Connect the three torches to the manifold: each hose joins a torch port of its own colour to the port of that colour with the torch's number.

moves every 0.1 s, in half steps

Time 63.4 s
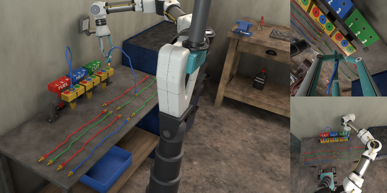C532 R461678624519596479525516596018t500510696i484509692m504483695e532590614

R581442479508472517500
R588446481508468517500
R591450485508464517500
R596456488508462515500
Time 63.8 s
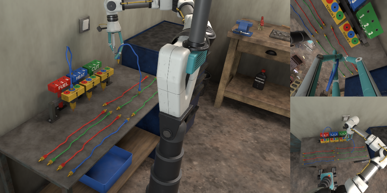C532 R474671623513598486506513599017t500510696i484509692m504483695e553586618

R597462492508458515500
R600468495508454515500
R600472499507452513500
R601474501507450513500
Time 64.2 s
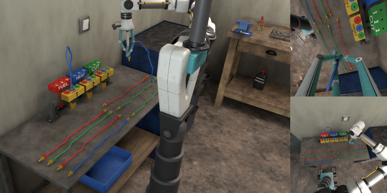C532 R489666623507600493481508598017t500510696i484509692m504483695e574589618

R601478501507448511500
R601482501507444511500
R601486501506438509500
R599494503506426507500
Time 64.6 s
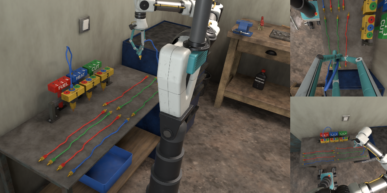C532 R505664624501600498451503587017t500510696i484509692m504483695e593595614

R593502503505418505500
R579510504502418501500
R562512502502428500500
R539508499502452500500
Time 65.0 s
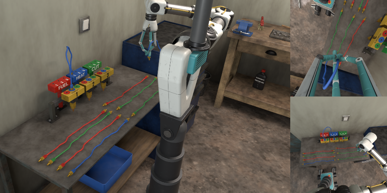C532 R517665625500600500419500559017t500510696i485509692m504483695e606601609

hold
R507500496
R501498498500496498500
hold
